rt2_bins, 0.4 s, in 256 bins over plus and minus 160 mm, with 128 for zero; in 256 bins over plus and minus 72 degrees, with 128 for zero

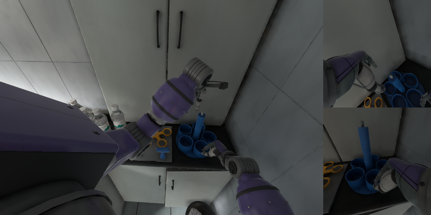R 470 120 866, -10 56 -82, 98 19 0, 0, tips 15 38 124, 17 56 125, 6 45 63, -10 43 56. L 529 226 1084, 6 -3 -100, -93 -38 -4, 40, tips 15 -10 125, 15 -86 125, 6 -43 75, -10 -40 66. Base. Head 40 40. Camera 66 54 1446, 59 49 -64, 64 -77 0

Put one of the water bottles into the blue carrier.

0 84 90 147 122 127 110 191 128 114 129 127 141 129 128 128 132 128 127 134 80 195 126 116 116 163 172 128 123 128 128 135 128 127 128 128 129 128 128 128 128 128 128 128
